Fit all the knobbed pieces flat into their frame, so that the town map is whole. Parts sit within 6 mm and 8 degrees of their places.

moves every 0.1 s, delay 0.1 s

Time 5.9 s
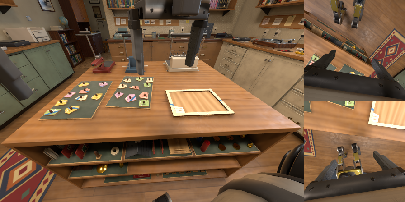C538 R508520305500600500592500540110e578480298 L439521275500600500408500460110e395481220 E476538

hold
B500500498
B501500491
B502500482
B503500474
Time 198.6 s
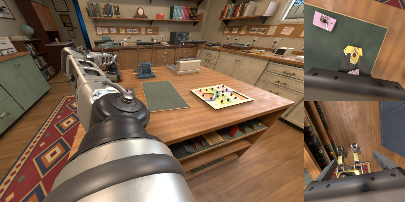C535 R575520212500600500530500405110e561481143 L433588407486599495469500595024e438522338 E572535

hold
L500506500
L500512500500501500500
L500514500
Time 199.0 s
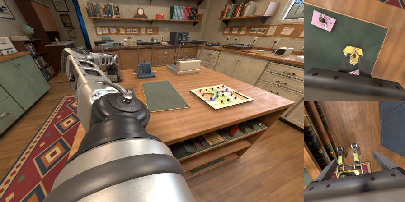C535 R575520212500600500530500405110e561481143 L433590407486599495469500595024e438522338 E572535

L500514500
L500510500501500500500
L500506500501500500476
hold
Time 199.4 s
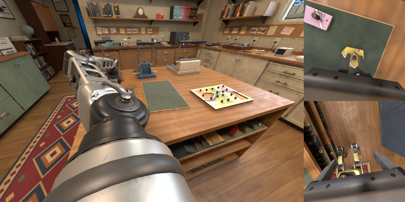C535 R575520212500600500530500405110e561481143 L433595407486599496470500595023e438524339 E572535

L500501500
hold
L500500500
L500497500
L500492500
L502486500500498500500
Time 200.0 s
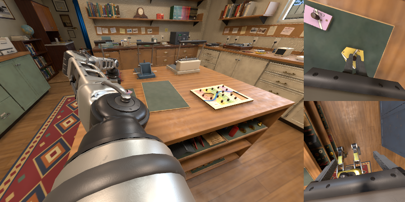C535 R575520212500600500530500405110e561481143 L433595407486599496470500595010e438524338 E572535

L507482499500496500500
L516481498499492500500
L525483497500487500500
L536490495500482500500
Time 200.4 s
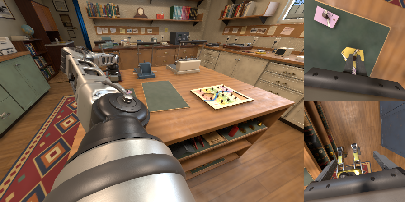C535 R575520212500600500530500405110e561481143 L436587407487599495463500593010e438521338 E572535

L544496493500478500500
L549500493500475500500
L551501493500474500500
L551500493500473499500
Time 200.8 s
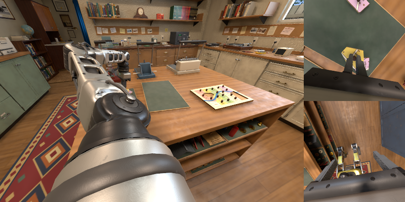C535 R575520212500600500530500405110e561481143 L455585404488599491436499577010e441520340 E572535

L552500493500473499500
L552500493499474499500
L551500493499474500500
L551500493500473500500
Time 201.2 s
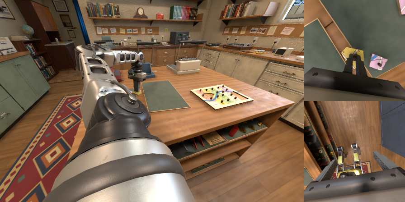C535 R575520212500600500530500405110e561481143 L478585401493599487411500545010e447521345 E572535

L551500493500473500500
L551500494500473500500
L551501494500473500500
L551501493500473499500
